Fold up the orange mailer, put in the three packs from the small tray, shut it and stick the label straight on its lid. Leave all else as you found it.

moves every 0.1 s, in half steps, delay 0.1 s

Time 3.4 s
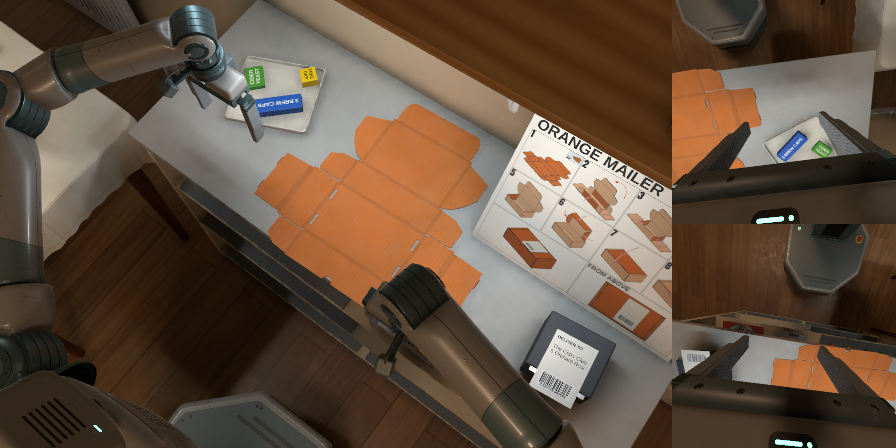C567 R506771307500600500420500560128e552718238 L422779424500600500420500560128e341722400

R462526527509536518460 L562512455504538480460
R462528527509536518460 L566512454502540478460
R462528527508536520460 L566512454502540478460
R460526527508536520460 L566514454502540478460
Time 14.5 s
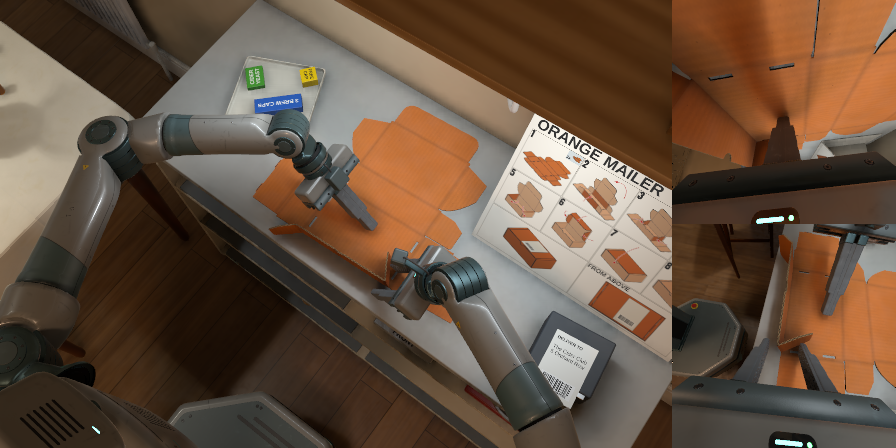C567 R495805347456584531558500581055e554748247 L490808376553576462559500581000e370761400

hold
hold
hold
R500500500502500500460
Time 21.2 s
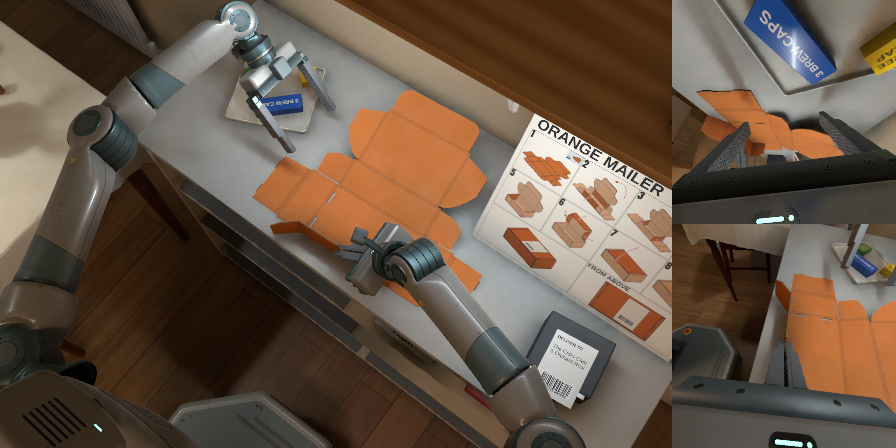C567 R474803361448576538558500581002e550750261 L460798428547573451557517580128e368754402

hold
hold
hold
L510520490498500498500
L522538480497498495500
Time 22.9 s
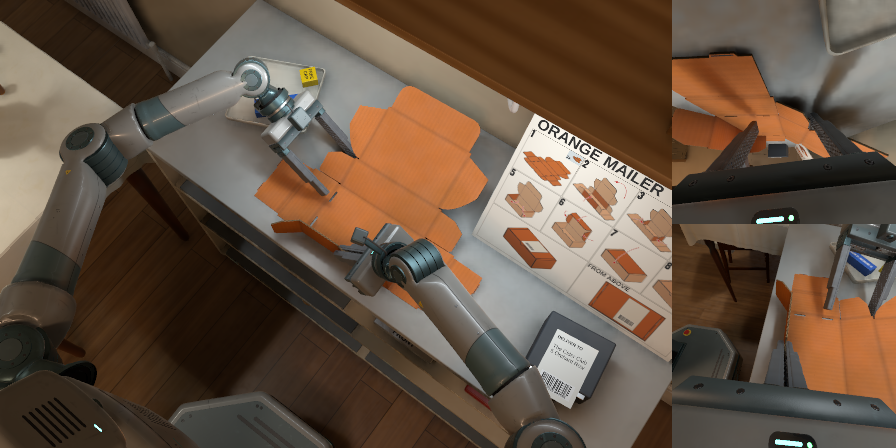C567 R474803361448577538559500580003e550750261 L475805403560562450557509581097e358767401

L508506471510502482500
hold
R498500502502496498500 L502500488500504498500
L502502490498504500460
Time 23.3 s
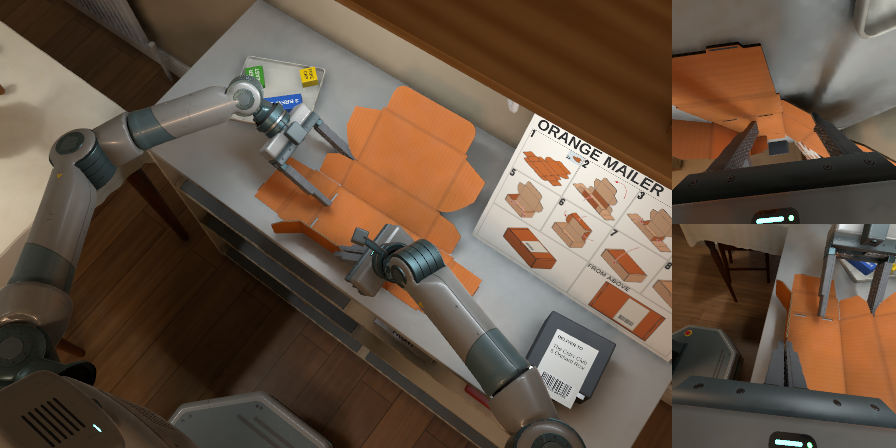C567 R474803361448577538560501580002e550750260 L476806400567559455557499582098e352770400

L500500490498504502460
L500502490500504502460
L497512483499506504460
L499512485500506502460
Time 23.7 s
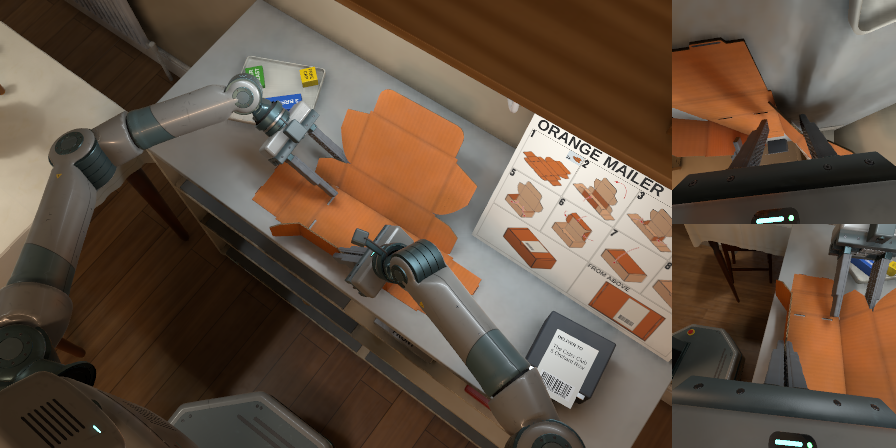C567 R474803360447576537558501581003e550751260 L476805400567558454557499582042e352770400

L500504492500504502473
hold
hold
hold
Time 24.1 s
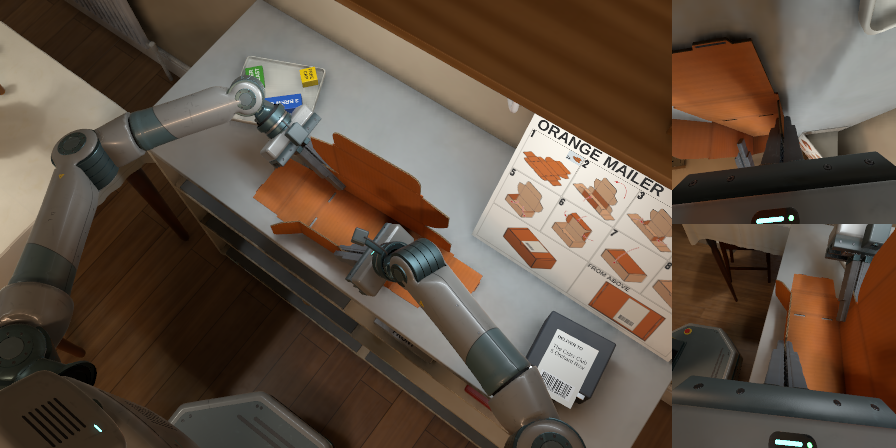C567 R474803361448576538558500581002e550750261 L476806399566558453558500581002e352771400

hold
R498500500500500500527
hold
hold
hold
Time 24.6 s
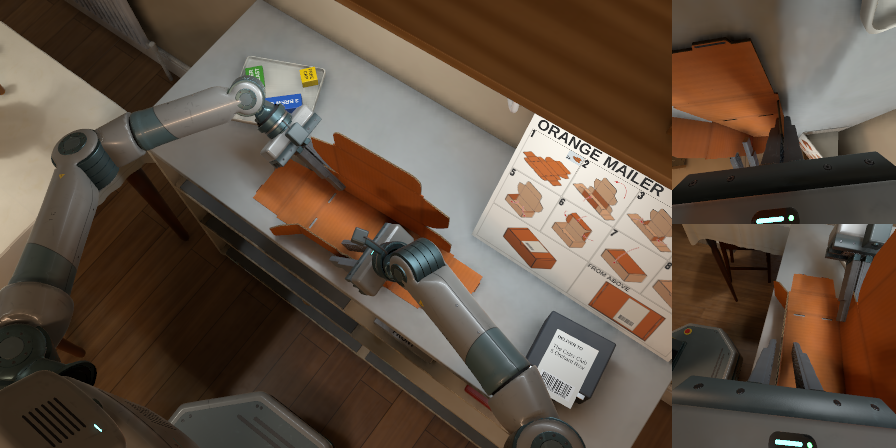C567 R474804361448576537558500581029e550751261 L476806399566558452558500581002e352771400

R505476493498500498500
R515438485497500493500
R535410477494500489500
R555406468491500486500
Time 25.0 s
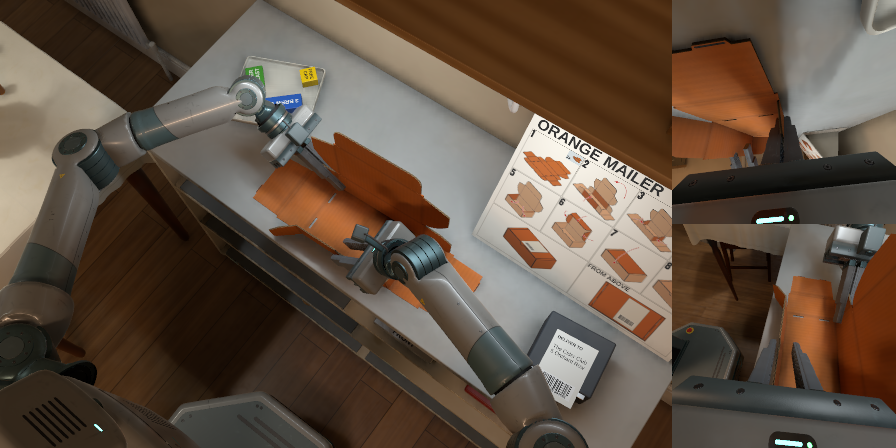C567 R476798360449578537558500581029e550748260 L476806399566558452558501581002e352771400

R577428462485500483500e504430478
R598458459484500478500
R609482457481498474470
R615494458481498474500
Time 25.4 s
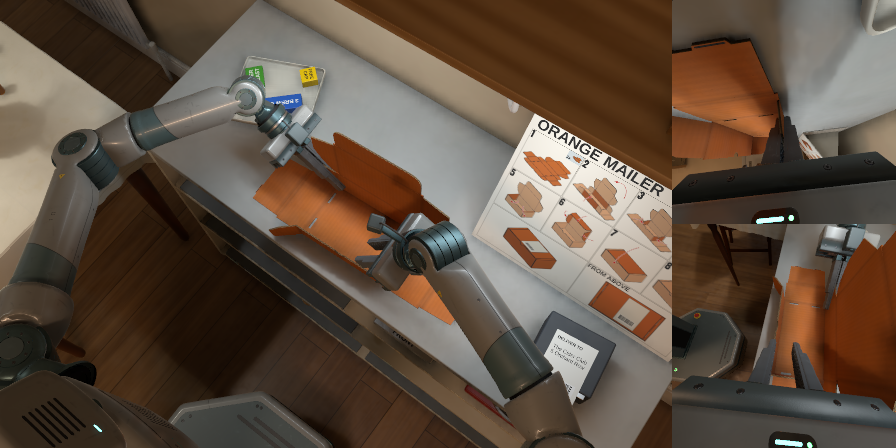C567 R491786353459586530558500581029e551736256 L476806399566558452558500581002e352771400

R615504468482500476500
R616516482484500478500
R616526503487500481500
R612536521489500484500
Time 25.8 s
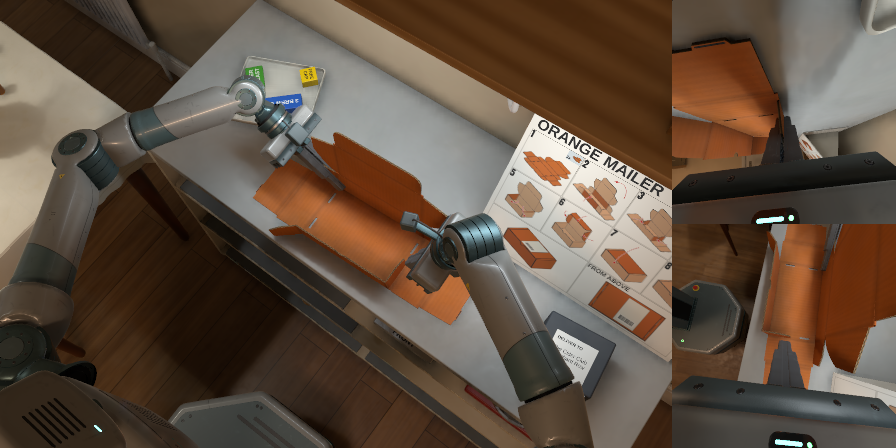C567 R511787348471594520558500582000e552732252 L476806399566558452558500581002e352771400

R604542539492500488500e487510544
R595546556
R570546569504500501500
R535546578510500510500
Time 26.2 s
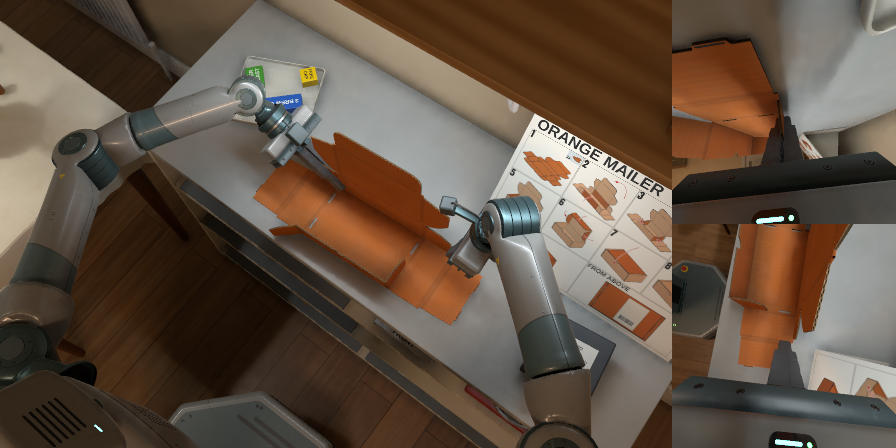C567 R530795356476596516558501582000e550733258 L476806399566558452558500581002e352771400

R493542574518500520500
R457534563523502529500
R444524536521502527500
R449512502
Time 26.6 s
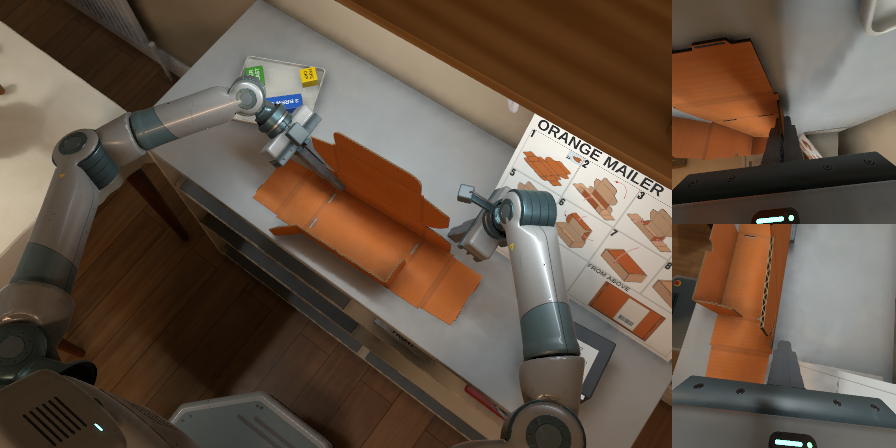C567 R529802368463590525558501582000e548742266 L476806399566558452558500581002e352771400

R465504481507500507540
R481498482504500503540
R492498490502500500539
R499500496500500500500
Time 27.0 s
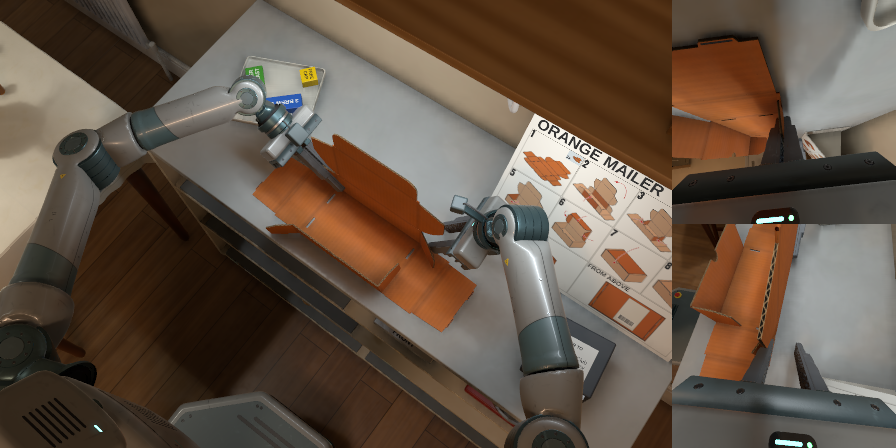C567 R523803367459586530558500581053e550746262 L476806398565558451560500580002e353771400

R498500498
hold
R488500500503500505500
R471502500508500512500
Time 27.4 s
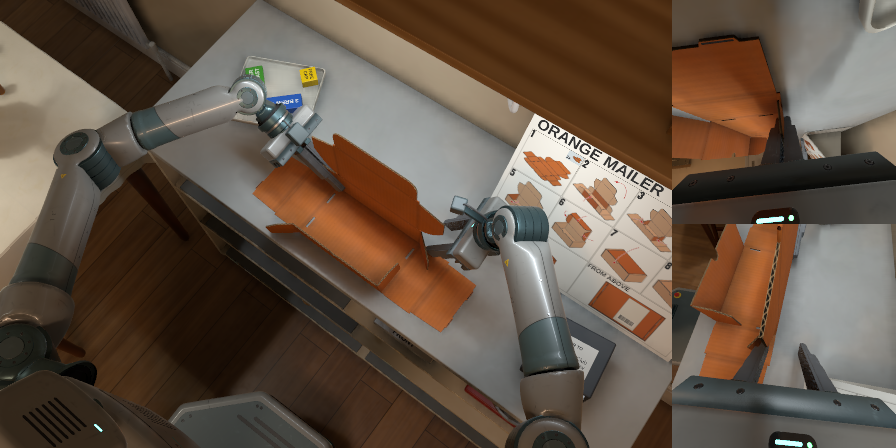C567 R523803367459586530558500581054e550746261 L476806398565559451560500580002e353771400

R458506508513500519500
R451508519518498524500
R449510529521498529500 L502498500
R450510535522500531500
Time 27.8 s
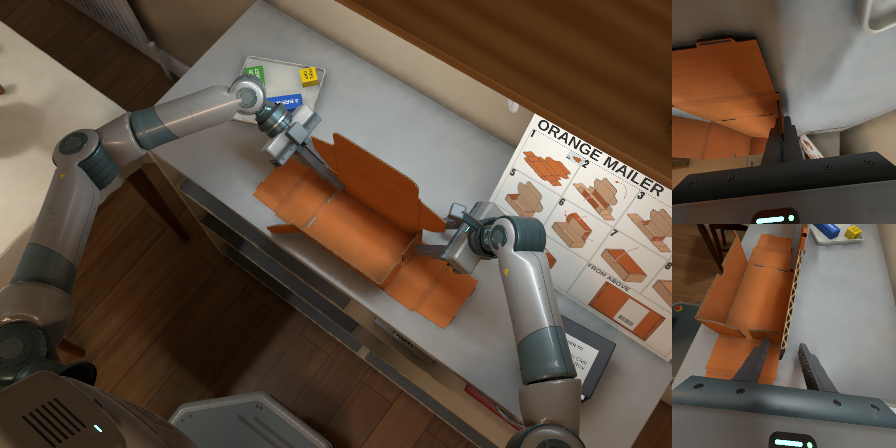C567 R516804369450579536558500582054e550751259 L476806399565559452559500581002e353770400

R461506531517502526500
R475502522511502515500
R487498512
hold
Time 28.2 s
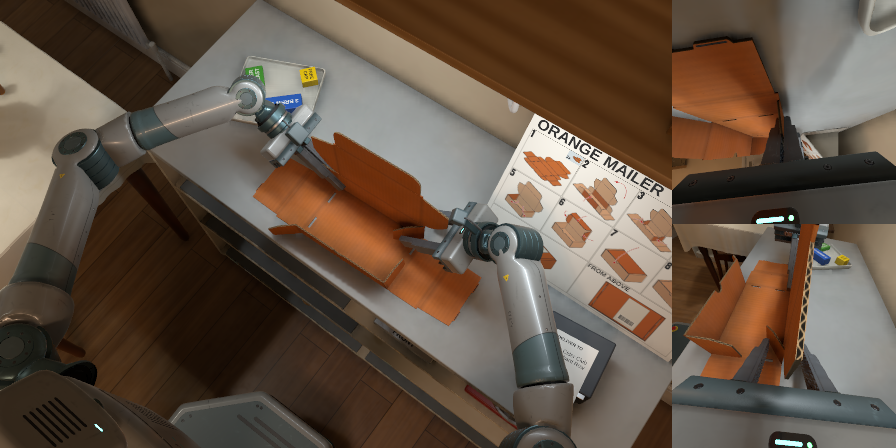C567 R510806374440567543558500581054e549761260 L476806399566559452559500581002e352770400

hold
R498498500
R498498500500500500460
R498498500500500500460
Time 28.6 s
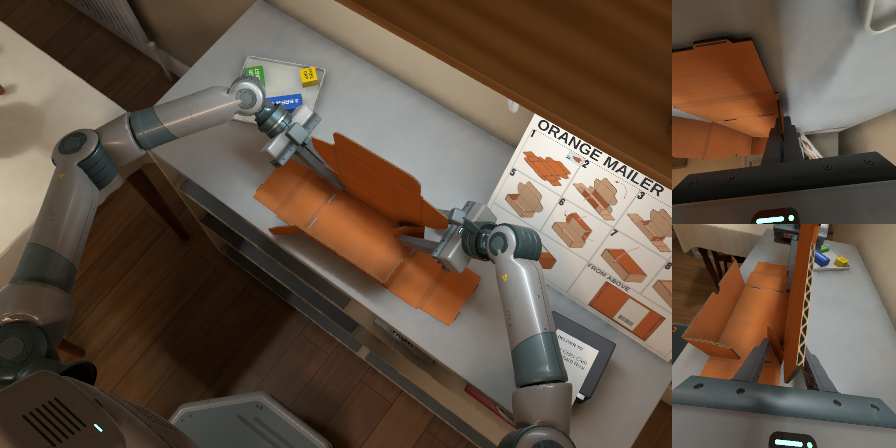C567 R509806375440567543558500581054e549761260 L476806399566559452559500581002e352770400

R500498498500500500460
R500498498500500500482e499496506
hold
L498498498500500500500
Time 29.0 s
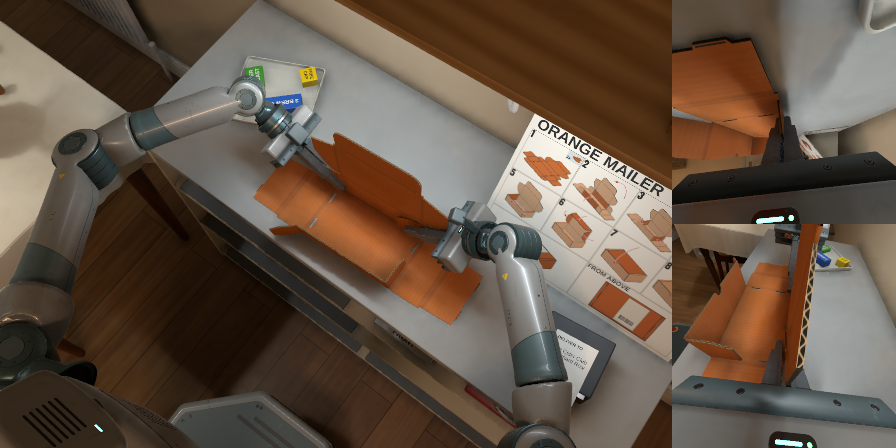C567 R509806374439567542557500582007e549761260 L477806399566559453558500581002e352771400

hold
hold
R500498500502502500533
hold
R500498498
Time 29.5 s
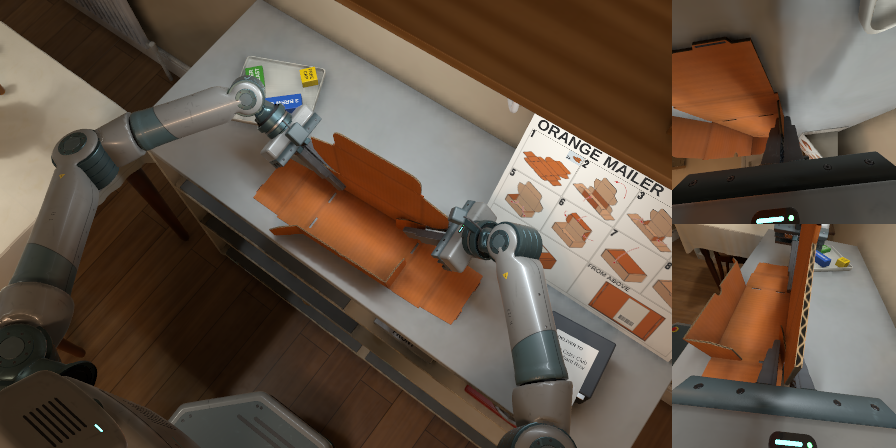C567 R509805375439567543557500582031e549760260 L476806399566558453558500581002e352771400

hold
R503496495498502498500
R520488482492500488500
R540478465484500476515
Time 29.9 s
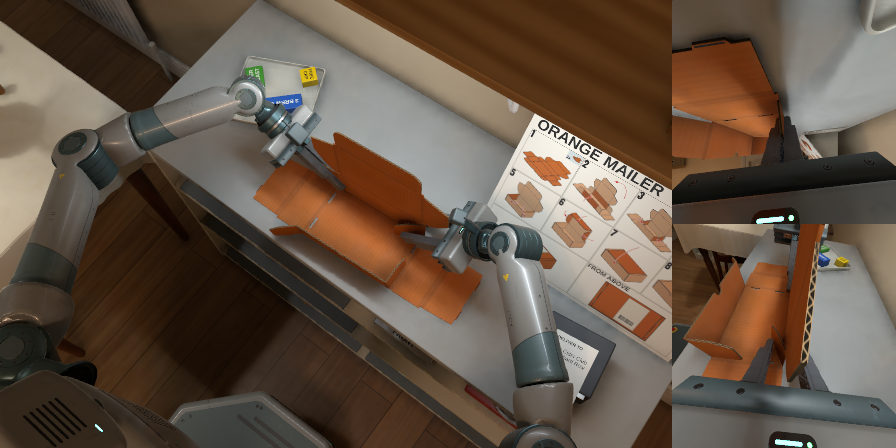C567 R510805374440567543558500581039e549760260 L476806399566558453558500581002e352771400

R552468455480500469500 L498498498
R553466451479502471500
R537468446483514482500
R520472441489528494500
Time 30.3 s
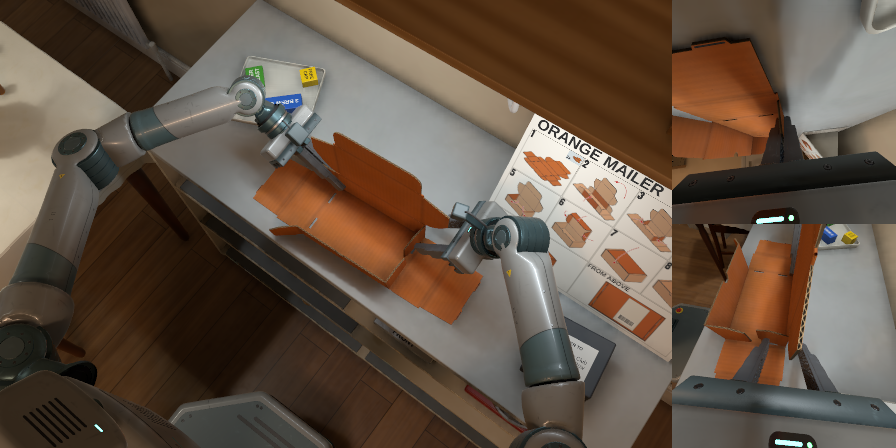C567 R519800367452581535559500581054e551750258 L476806399566558453558500581002e352771400

R507476434494538501500
R508478432495542503460
R515482434495542505460e515476413
R525486438495542505460e512482421
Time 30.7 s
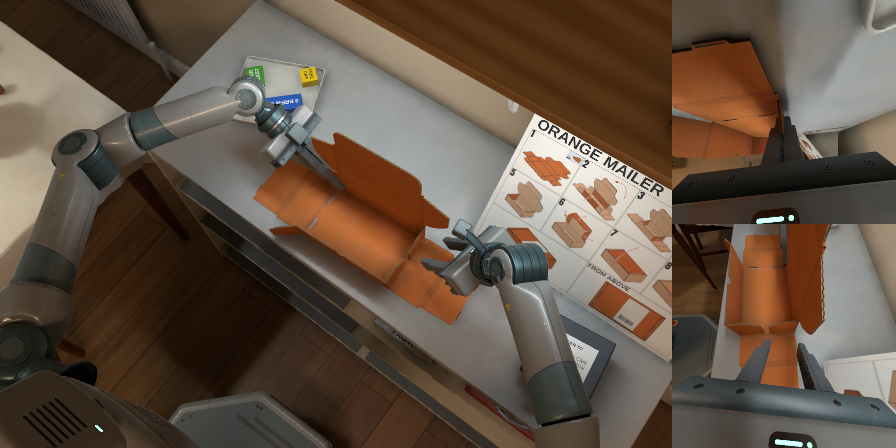C567 R521796355462583541576503565033e555744245 L476806399566558453558500581002e352771400

R534494442497540505482e509490426
R541498447497540505500e504494429
R547506450497542505500
R550508455495542505500
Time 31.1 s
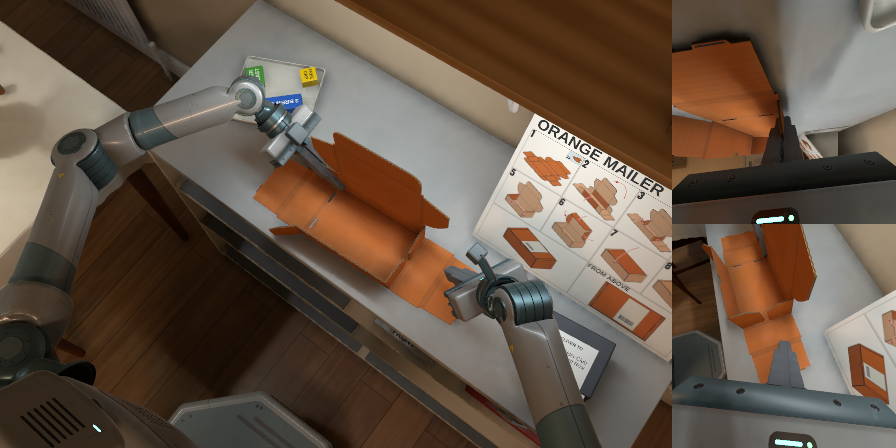C567 R529796344472582549591507540000e557741226 L476806398566558453558500581002e352771400

R551504457495542505500 L498490500499500496500
R551512457495540505500 L498486502497500493500
R542528466497532504500 L498482502494500489500
R527542475498522502500 L498480502494500489500
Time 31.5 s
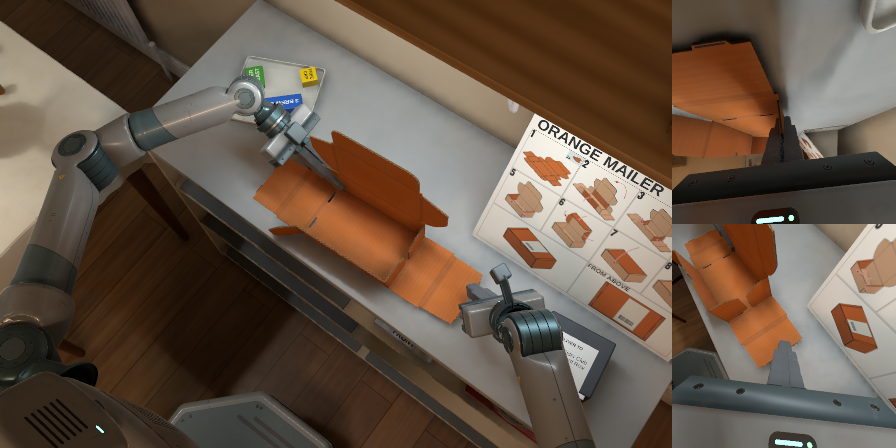C567 R537798337481583552598511518000e556741218 L476805399567557452558500581002e352771400

R513536486 L496482501492500488500
L496482501494498489500
hold
R498498500 L498492500
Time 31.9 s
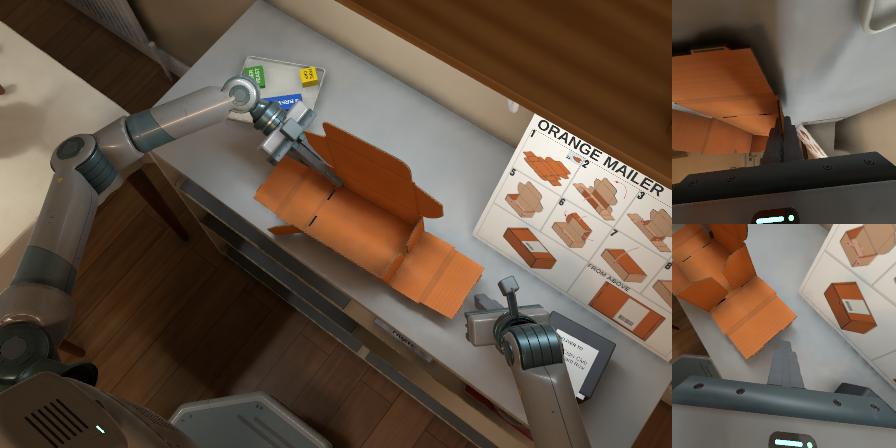C567 R540803335484583553599511511000e556744214 L476802399571550450558500582002e350774399

L500496498498500498500
hold
hold
L498498500
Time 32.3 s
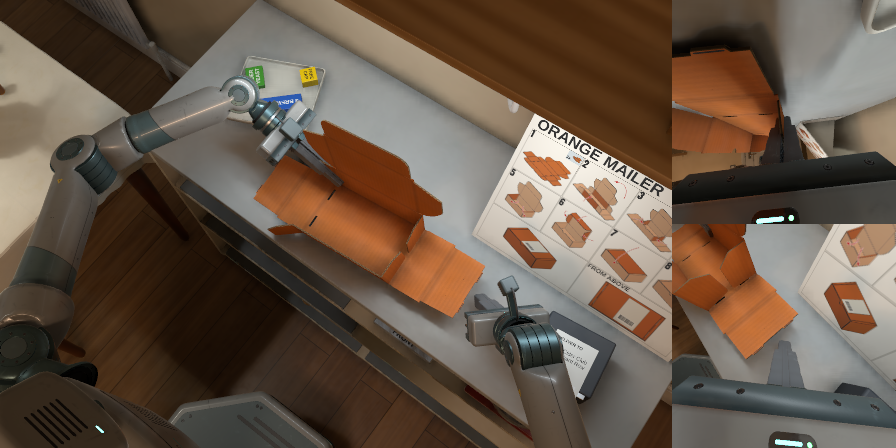C567 R540803335484583553599511511000e556744214 L476802399571549450558500582002e350774399

R498498500502500498500
R506500501511500494500
R507502505518500489500
R493504513516498491500
R473498523507500493500
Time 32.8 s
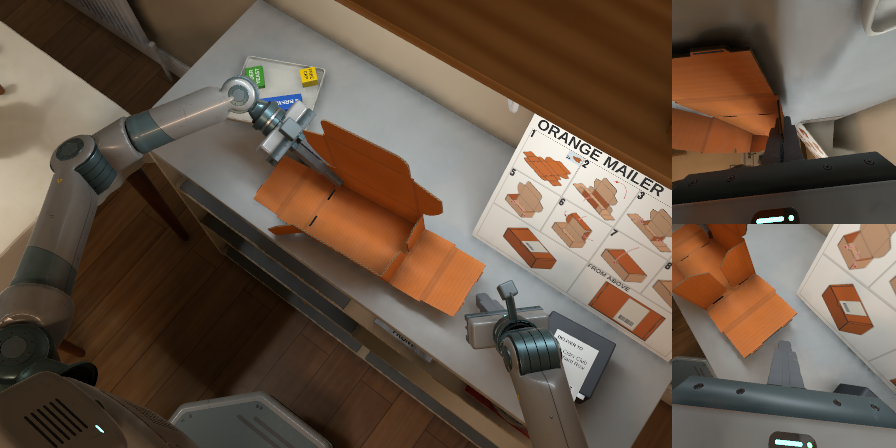C567 R541804336487581557599508512000e556745212 L476802399571549450558500582002e350774399

R458480526496506497500e503480544 L498500500502500500500
R454462525488512498510 L498506500504502503500
R459452522480520500506 L500512498507502507500
R460452527473524503522 L506516491506502509500
